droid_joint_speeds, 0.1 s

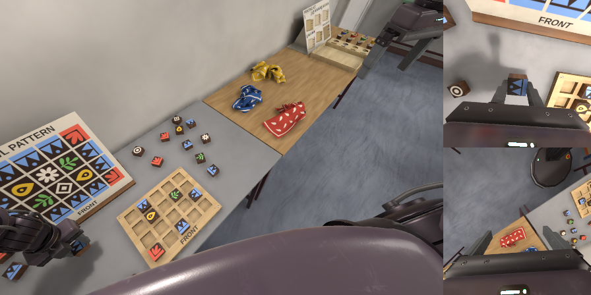R joints -3 143 -5 90 -80 53 94, 396 -499 1283, 0 0 -100, 0 100 0, 110. L joints 82 85 -114 114 -60 -13 -31, 327 389 876, 0 0 -100, 56 -83 0, 39. Torso joints 815. Base. Camera 124 -20 1516, 56 -17 -81, -28 -96 0

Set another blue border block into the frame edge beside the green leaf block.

[0.00, 0.00, 0.00, 0.00, 0.00, 0.00, 0.00, 0.00, 0.16, -0.93, -0.15, 0.05, -0.05, -0.05, 0.94, 0.74, -0.002, 0.000, 0.000, 0.00]
